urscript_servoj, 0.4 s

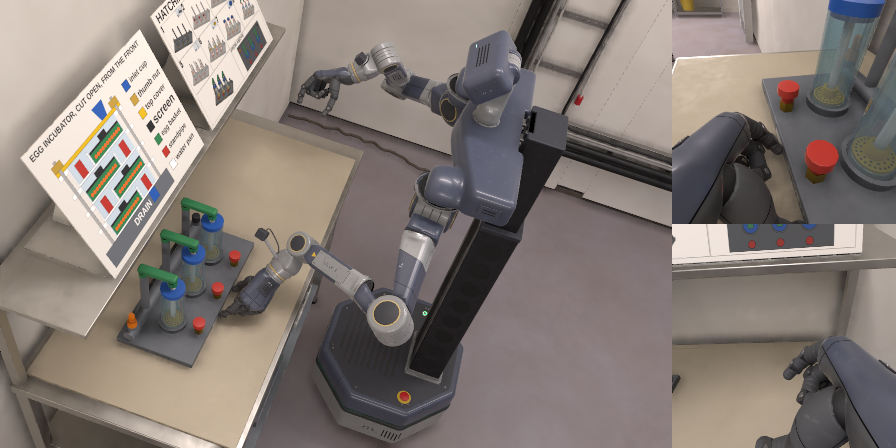R joints 40 68 -50 122 53 -93 86, 469 -80 1115, 18 62 -76, 96 -27 2, 42, tips 15 7 125, 15 87 125, 6 43 74, -10 40 66, -22 39 59. L joints 82 71 -109 106 12 -76 148, 485 455 880, 64 3 -77, 3 -100 -1, 48, tips 9 -3 123, 13 -89 125, 6 -44 74, -10 -40 66, -21 -39 59. Torso joints 555. Base. Camera 185 1396 2344, 6 -66 -75, -94 -28 17
servoj([0.7050, 1.1810, -0.8751, 2.1275, 0.9182, -1.6174, 1.4983]) # right
rq_move(142) # right
set_thumb([0.015, 0.007, 0.125]) # right
set_index([0.015, 0.087, 0.125]) # right
set_middle([0.006, 0.043, 0.074]) # right
set_ring([-0.010, 0.040, 0.066]) # right
set_little([-0.022, 0.039, 0.059]) # right
servoj([1.4390, 1.2358, -1.9073, 1.8470, 0.2042, -1.3231, 2.5782]) # left
rq_move(126) # left
set_thumb([0.009, -0.003, 0.123]) # left
set_index([0.013, -0.089, 0.125]) # left
set_middle([0.006, -0.044, 0.074]) # left
set_ring([-0.010, -0.040, 0.066]) # left
set_little([-0.021, -0.039, 0.059]) # left
set_torso([0.555])
set_base([0.000, 0.000, 0.0000])

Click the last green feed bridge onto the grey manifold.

servoj([0.6999, 1.1790, -0.8819, 2.1085, 0.9128, -1.6071, 1.4899]) # right
rq_move(143) # right
set_thumb([0.015, 0.008, 0.125]) # right
set_middle([0.006, 0.044, 0.074]) # right
set_ring([-0.010, 0.040, 0.065]) # right
servoj([1.3073, 1.2159, -1.8425, 1.7041, 0.2281, -1.3092, 2.5596]) # left
rq_move(130) # left
set_thumb([0.021, -0.005, 0.125]) # left
set_index([0.016, -0.090, 0.126]) # left
set_ring([-0.010, -0.041, 0.066]) # left
set_base([0.000, 0.000, 0.0012])
